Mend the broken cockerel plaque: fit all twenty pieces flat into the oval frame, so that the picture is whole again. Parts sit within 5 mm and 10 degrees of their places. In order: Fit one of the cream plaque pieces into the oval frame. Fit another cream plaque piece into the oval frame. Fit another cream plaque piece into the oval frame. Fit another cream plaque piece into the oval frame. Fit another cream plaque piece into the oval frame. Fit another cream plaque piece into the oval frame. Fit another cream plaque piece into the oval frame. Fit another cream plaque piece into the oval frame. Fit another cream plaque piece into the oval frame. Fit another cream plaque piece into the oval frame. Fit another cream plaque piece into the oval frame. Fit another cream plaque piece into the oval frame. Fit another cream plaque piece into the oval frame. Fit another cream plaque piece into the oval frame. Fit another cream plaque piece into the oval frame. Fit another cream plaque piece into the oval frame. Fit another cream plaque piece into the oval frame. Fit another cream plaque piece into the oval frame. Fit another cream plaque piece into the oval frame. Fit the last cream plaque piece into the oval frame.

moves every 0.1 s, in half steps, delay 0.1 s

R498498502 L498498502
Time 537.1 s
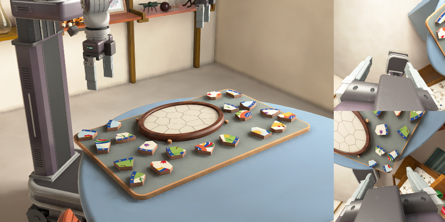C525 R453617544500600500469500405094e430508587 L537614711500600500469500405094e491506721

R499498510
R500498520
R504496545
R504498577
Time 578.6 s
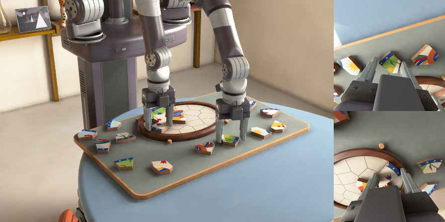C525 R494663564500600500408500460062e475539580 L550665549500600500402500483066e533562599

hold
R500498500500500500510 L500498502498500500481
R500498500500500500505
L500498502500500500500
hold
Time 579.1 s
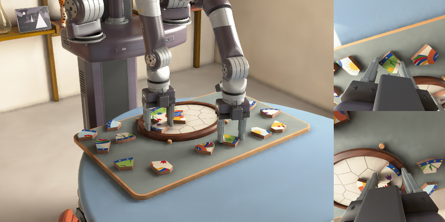C525 R494663564500600500408500460067e475539580 L550665549500600499402500483056e533562599

R498500502
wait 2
R500498502
hold
R500494502 L500494502
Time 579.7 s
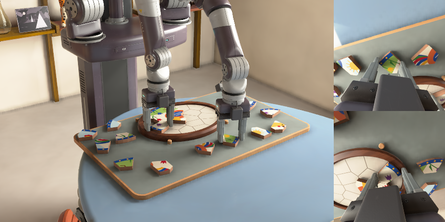C525 R494663564500600500408500460067e475539580 L550665549500600499402500483056e533562599

R500488502 L500484502
R500480500 L498472504500498500500
R498472498 L495460508500492500500
R500470484500498500500 L486458521500476500500
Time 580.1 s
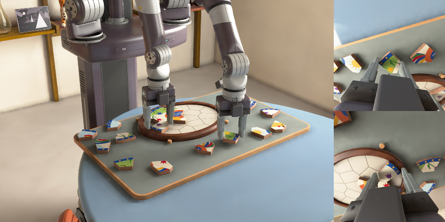C525 R494660564500600500408500460067e475538581 L550661550500600499402500481056e533559600

R502476462500496500500 L472462541500454500500
R504484436500494500488 L458474562500432500500
R507490408500490500500 L446486579502412500500
R506496394500488500500 L441494589502400502500
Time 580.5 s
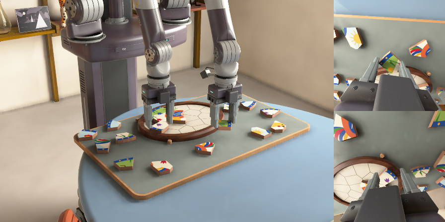C525 R494656553500600500410500457055e472535578 L543655559501600498416500446056e530547603

R507498386500488500500 L438498594502394502500
R509502384498488500500 L438498596502394502500
R509506386498488500500 L436498596502394502500
R508512398498490500500 L438498594500396502500
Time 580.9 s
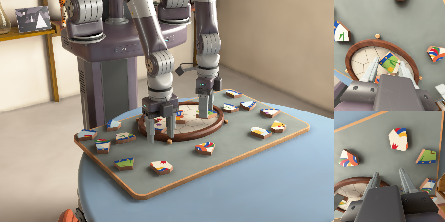C525 R496656529500600501414500449055e471542566 L531654578500600499476499403056e524536608

R507516412498492500500 L439498592500396500500
R505516432496492500500 L443498587502402502500
R502514456 L448500577502414502500
R502510478 L457504564502430500500
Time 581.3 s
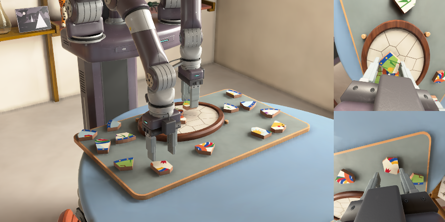C525 R497659512500600501417500444055e470554556 L518654596500600499547499412056e517530613

R501506492 L471506545500450500500
L483506528500468500500
L490506515500484500500
R502498502500498500500 L497504506
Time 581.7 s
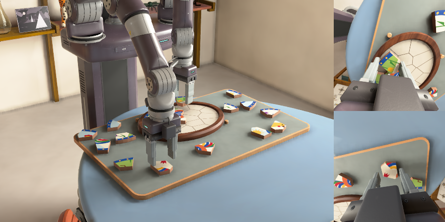C525 R497661510500600500417500444055e470557555 L513656605500600499573499432056e512530613

L500502502
hold
hold
hold
Le502502516
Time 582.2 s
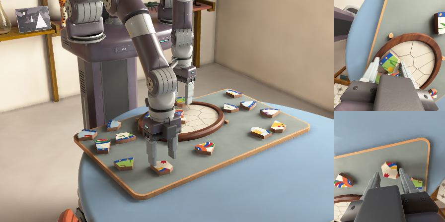C525 R498661510500600500418500443055e470557555 L513657605500600499574499433056e512530614

hold
hold
hold
R500502500 L500500500
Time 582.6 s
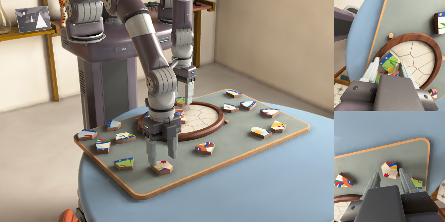C525 R498661510500600500418500443055e470557555 L513657605500600499574499432056e512531615

R500504500 L500502500
R498510502 L500504500
R498514502 L500508502
R498518502 L500510502e503514490
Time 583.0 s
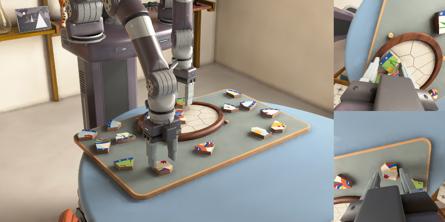C525 R497663510500600500418500443055e470558554 L513658605500600499574499432056e512531614

R500516500 L498512502e501516488
R500512502 L498512500e501514488
R500506502 L500510500e503512490
R500502502 L500504500
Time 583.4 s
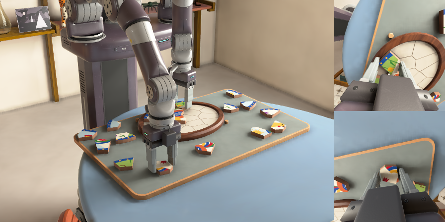C525 R497666510500600500418500443055e471561554 L512661605500600499574499432056e512534612

R500500502 L500502502
hold
hold
hold
R500498502500500500481 L500500502500498500510
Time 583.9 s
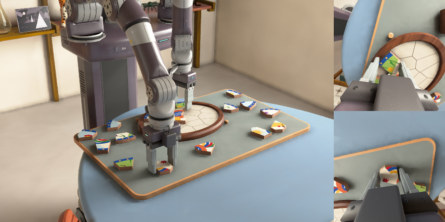C525 R497667510500600500418500443055e471561554 L512661605500600499574499432056e512535611

L500500502500500500505
L500498502500500500500
hold
hold
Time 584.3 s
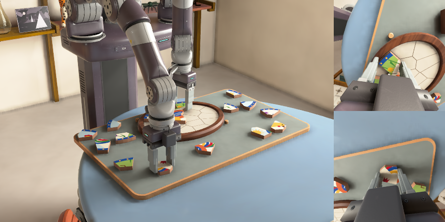C525 R497667510500600500418500443045e471562554 L512661605500600500574500433061e512535611

hold
R500488502 L500492502
R500478504 L500486502
R501464510 L504476502500502500500
R506454521500496500500 L510472501500508500500
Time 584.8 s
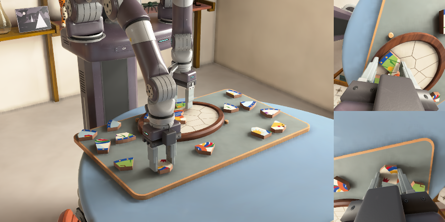C525 R497665510500600500418500443045e471560554 L512660605500600499574500433061e512534612

R513456548500488500500 L534474499500524500500
R524466579500482500500 L564480498500546500513
R533482612500476500500 L599488496500570500500
R539492631500470500500 L625494494500588500500
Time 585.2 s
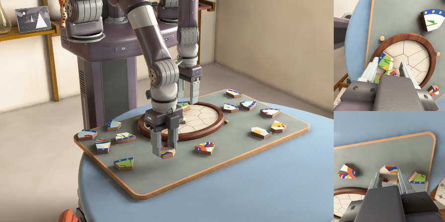C525 R500657519500600499422500437045e472550560 L519655604500600499561499421068e518529615

R540496641502468500500 L639498494500598500500
R542498645502466500500 L643498492500602500500
R540498647502466500500 L645498492500604500500
R540498645502468500500 L645500494500604498500
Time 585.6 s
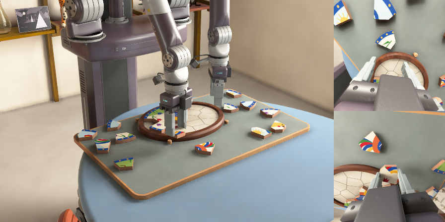C525 R509656547500600499438499421045e479541575 L547654602500600499498499400074e539530618

R540500643502468500500 L641504494500602498500
R539500638502468500500 L633510493500596498500
R534500628502470500500 L619514494500584498500
R529502609502474500500 L597516496498570496500
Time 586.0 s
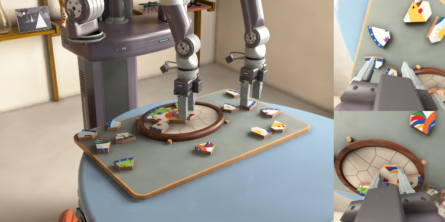C525 R517656576500600499458499409045e486538592 L576656601499600500432499427074e555536624

R522504583502480498500 L569514497498550496500
R515506556502488498500 L540512498500530498500
R507508531502494500500 L519506496500516498500
R503508512502496500500 L504504498
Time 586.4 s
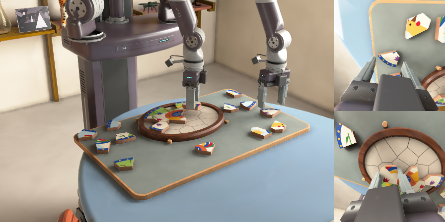C525 R522657594500600499472499404045e489538603 L592659600499600500409499458074e563544626

hold
R498500502
hold
hold
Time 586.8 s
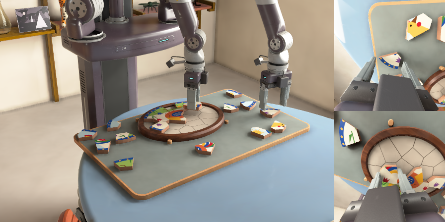C525 R523658596500600500473500404045e490539603 L593659600500600500408500460074e563545626

hold
hold
hold
R496498498 L496496498
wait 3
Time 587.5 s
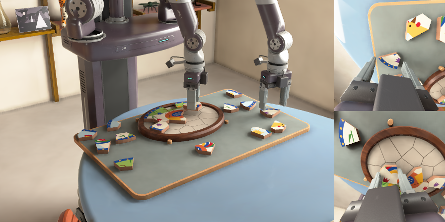C525 R522658595500600500473500404045e490539603 L592659599500600500408500460074e563545626

R498500502500502500500 L498502500
R498502502 L498506500
R498504500 L498510500500502500500
R498508500 L498514500
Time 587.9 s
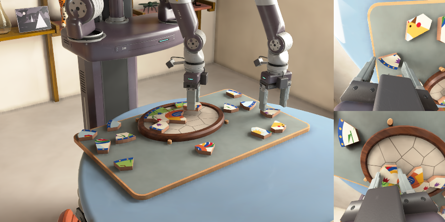C525 R522659596500600500473500404045e490539603 L593660599500600500408500460074e563546625

R498510500 L496516500
R496512502 L496514500
R496512502 L498510500
R496510502 L498506500
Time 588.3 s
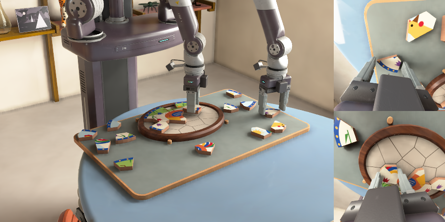C525 R522662596500600500473500404045e491541603 L592664599500600500408500461074e564548625

R498506500 L498502500
R498502500
hold
hold
hold
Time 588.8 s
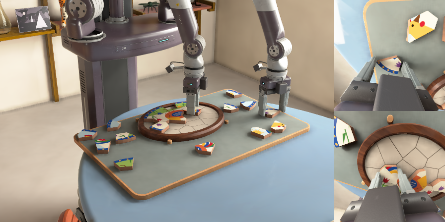C525 R522663596500600500473500404045e492543603 L592665599500600500408500461074e564549624

R498500500500500500510 L498498500500500500481
R498500500500500500505
hold
hold
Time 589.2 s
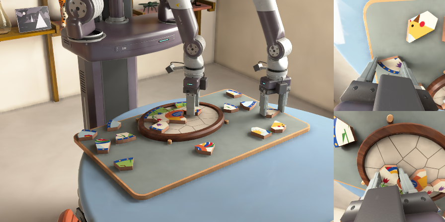C525 R522663596500600500473500404050e492543603 L592665599500600500408500461065e564549624

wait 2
R498492500 L498488502
R498484500 L498478502500502500500
R498474500 L494464499500504498500
R496468496 L482456500500508498500
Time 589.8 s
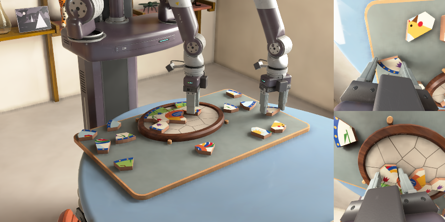C525 R522661595500600500473500404050e491542603 L592662599500600500408500462065e563548625

R499470474 L452458499500524500500
R503478446500500500515 L422468498500540502500
R510486415 L392480497500554500500
R513494391 L374490498500566500500
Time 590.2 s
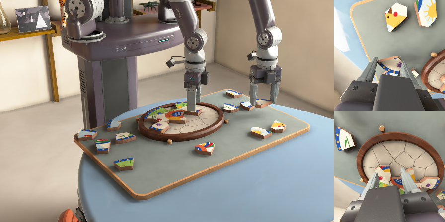C525 R523656588500600500473500404065e489538600 L581655599501600499402501482065e558539624

R514498375 L363496499502572502500
R513500371 L365498501502570502500
R515504371498498498500 L375500502500564502500
R514510377 L391502501500556502500
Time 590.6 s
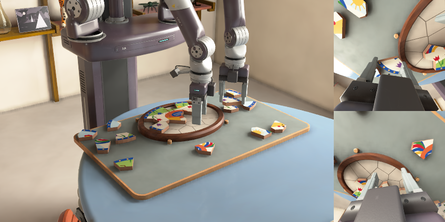C525 R526656562500600501473501404065e489543586 L554654598501600499405501531065e543532619

R513514393 L418504500500542502500
R511516411 L444506500500528502500
R508516438 L470506501500516500500
R504512462 L488506501500506500500
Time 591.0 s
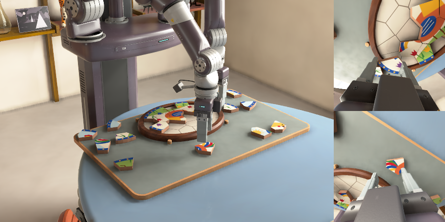C525 R529659540500600501473501404065e489553573 L538656598500600499417501556065e533531614

R502508482 L496504502
hold
hold
hold
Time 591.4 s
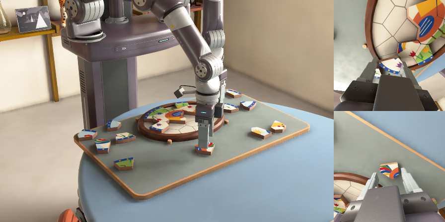C525 R529661537500600500473500404065e489557570 L538657598500600499418501557065e532532613

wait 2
R500498504 L500500502
hold
R500498502
hold
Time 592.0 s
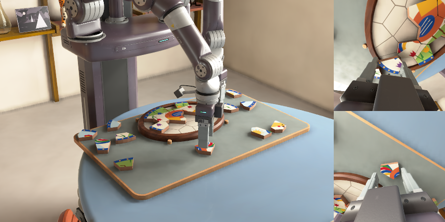C525 R530661537500600500473500404065e489557571 L538657598500600499418501557065e532532613

hold
R500502500
R500504500 L500502502
R500510500500502500500 L500506502500498500500
R500514500 L498508500
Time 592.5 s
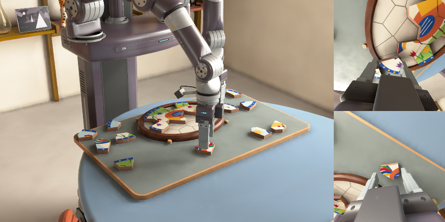C525 R530661537500600500473500404065e489558570 L538657599500600499418501557065e532532613

R500516502 L498508500
R500512502 L498510500
R498510502 L498512502
R498506500 L498510502
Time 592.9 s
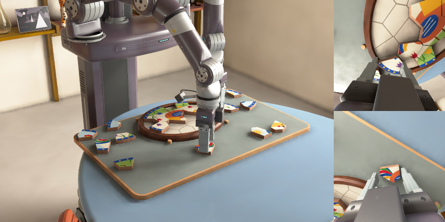C525 R530665537500600500472500404065e490561570 L538659598500600499417500556065e532534612

L498506502
hold
hold
R500500502500500500481 L498498500500500500510
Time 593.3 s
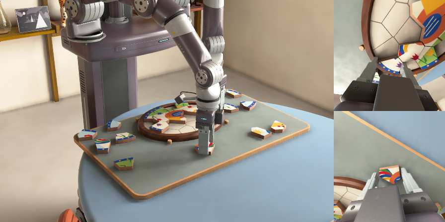C525 R530666537500600500472500404065e490562570 L538661598500600499417500556065e533536611

L498498500500500500505
R498498502
hold
L500500502
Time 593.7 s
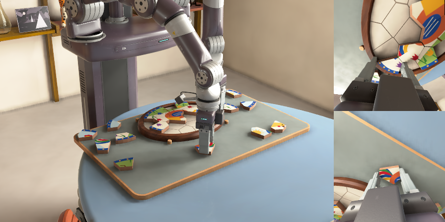C525 R530666537500600500472500404056e490562570 L537661598500600499417500556070e533536611

hold
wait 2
R500488502 L498492502
R500476502 L500484502
R498462502 L502476500
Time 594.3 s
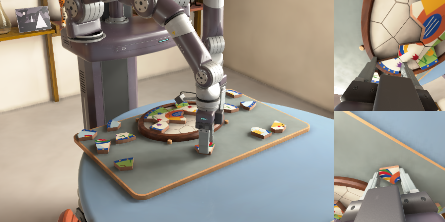C525 R530665537500600500472500404056e490561570 L537661598500600499417500556070e533536611

R498456502 L506470497500496500500
R497458506500502500500 L527472487500482500500
R496468516500508500500 L553480473500464500491
R492480541500518500500 L580490460500446500500
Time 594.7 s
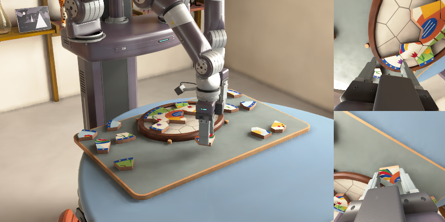C525 R530658537501600500472500404056e488555571 L540656597500600499414501552070e533531614

R487492569500530502500 L601496450500436500500
R481496595500544502500 L612498445500428500500
R477498612502552500500 L616500443500426498500
R474498618502554500500 L612502445500426498500
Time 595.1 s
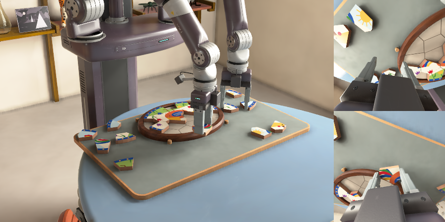C525 R528655550500600499453499412056e488547578 L560655587499600500400499510070e543536615

R472498618502554500500 L608508446500430498500
R475500608502548500500 L595514451498438498500
R479502594502542500500 L578516460498448496500
R483504571502534500500 L555514471498464496500
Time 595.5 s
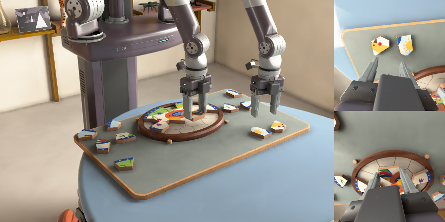C525 R523655574501600499424500435056e487539591 L582656576499600500408499461061e553549614

R489506549502522500500 L532512483498478498500
R493506527502512500500 L513508491
R497506512 L502504496
hold
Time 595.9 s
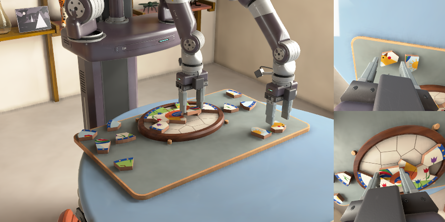C525 R521657585500600500413500450056e488538597 L591659571500600500417499444061e557558613

R498502500500500500500
L498498500
hold
L498498500500498500500
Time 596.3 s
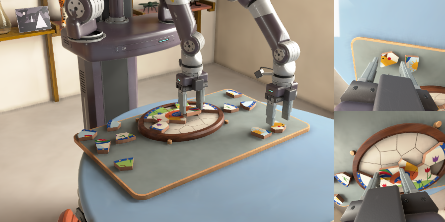C525 R520658585500600500413500450056e488539597 L591659571500600499417500444061e557558613

hold
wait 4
R496498500 L498496502
hold
hold
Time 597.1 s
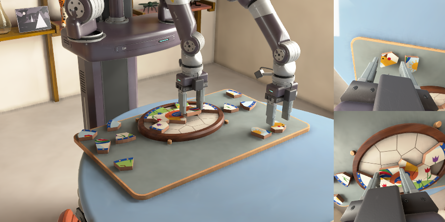C525 R520658585500600500413500450056e488539597 L591659571500600499417500444061e557558613

hold
L498500500
R500500500 L498504500
R500502500 L498510502
R498504500 L498512502500498500500
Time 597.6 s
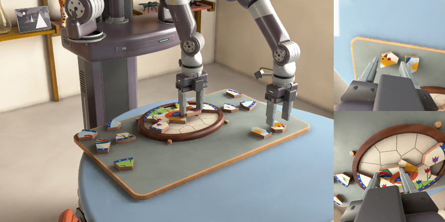C525 R520658585500600500413500450056e488539596 L591660571500600499417500444061e557559613

R496506500 L498514502
R496508502 L498514500
R496506502 L498510500
R496506502 L498506502
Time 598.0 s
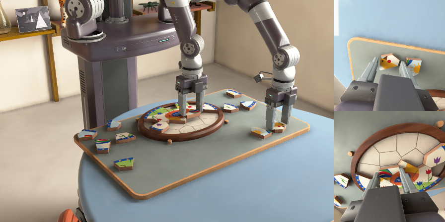C525 R520660585500600500413500450056e489540596 L591663571500600500418499443061e557562613

R498504502
R498502502
L498498500
R498498500500500500510 L498498500500500498481
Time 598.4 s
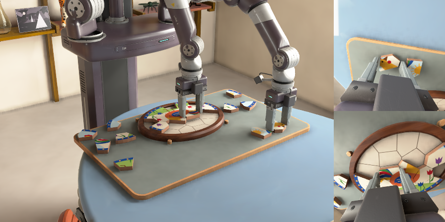C525 R520661585500600500413500450056e489541596 L591664571500600499418499443061e557562613

R498498500500500500505
hold
hold
R498498502
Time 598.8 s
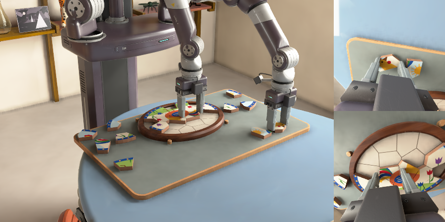C525 R520661585500600500413500450061e489541596 L591664571500600500418500443051e557562613

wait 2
R498494500 L498488502
R496488498 L498478502
R489482489500502500500 L492464501500502500500
R478478476500506500503 L480456500500508500500
